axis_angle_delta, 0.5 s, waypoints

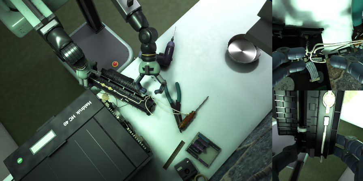R 464 -185 845, 0 1 -100, 41 -91 -1, 48, tips 0 -33 145, 12 33 146, -12 30 146. L 718 -55 867, 55 -54 -63, 79 58 20, 36, tips 0 27 129, 12 -26 131, -12 -26 130. Camera 942 -238 1765, -29 16 -94, 69 72 -9

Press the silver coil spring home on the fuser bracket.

right position: 0.0 0.0 0.1; rotation: -0.35 0.18 0.92 0.5; gripper: 3.3; thumb: 0.0 3.3 -1.3; index: 0.0 -2.8 -0.9; middle: 0.0 -2.3 -0.6
left position: 1.3 -0.5 -0.3; gripper: 3.6; thumb: 0.0 0.0 0.1; index: 0.0 0.0 0.0; middle: 0.0 0.0 0.1
